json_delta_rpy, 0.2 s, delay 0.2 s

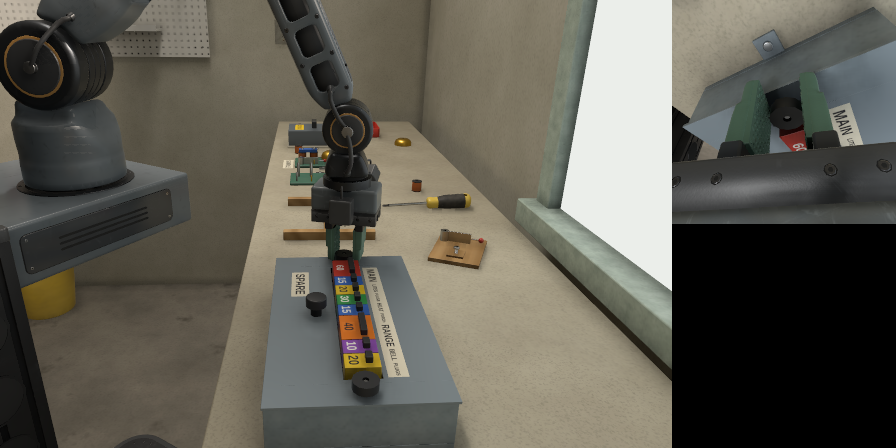R 250 -353 77, 0 0 -100, 31 -95 0, 27. Base. Camera -383 -715 404, 80 48 -37, 52 -86 1

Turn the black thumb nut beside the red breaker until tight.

{"arm": {"grip": 0.44}}
